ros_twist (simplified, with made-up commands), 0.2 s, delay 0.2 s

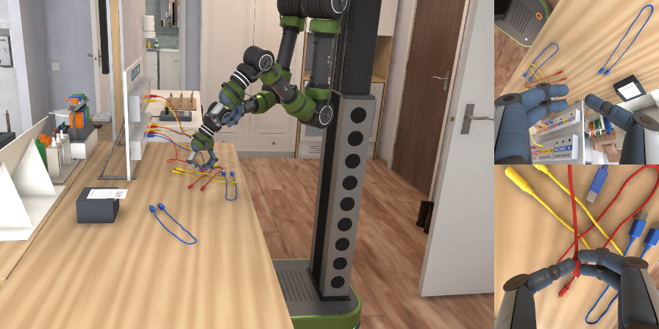R 472 73 845, -1 -7 -100, -93 -36 3, 3, tips 0 -10 129, 12 10 131, -12 11 131. L 421 367 1095, 22 -26 -94, 76 65 0, 21, tips 0 19 130, 12 -19 131, -12 -19 131. Base. Camera 529 1759 1429, -13 -94 -31, -99 12 5

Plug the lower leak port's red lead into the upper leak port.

right_twist: {linear: {x: 0.107, y: 0.010, z: -0.028}, angular: {x: 0.17, y: 0.04, z: -0.18}}
right_gripper: {position: 0.000}
right_thumb: {thumb_x: 0.000, thumb_y: 0.000, thumb_z: 0.000}
right_index: {index_x: 0.000, index_y: 0.000, index_z: 0.000}
right_middle: {middle_x: 0.000, middle_y: 0.000, middle_z: 0.000}
left_twist: {linear: {x: 0.000, y: 0.000, z: 0.000}, angular: {x: 0.00, y: 0.00, z: 0.00}}
left_gripper: {position: 0.021}
left_thumb: {thumb_x: 0.000, thumb_y: 0.000, thumb_z: 0.000}
left_index: {index_x: 0.000, index_y: 0.000, index_z: 0.000}
left_middle: {middle_x: 0.000, middle_y: 0.000, middle_z: 0.000}
cmd_vel: {linear: {x: 0.000, y: 0.000}, angular: {z: 0.00}}
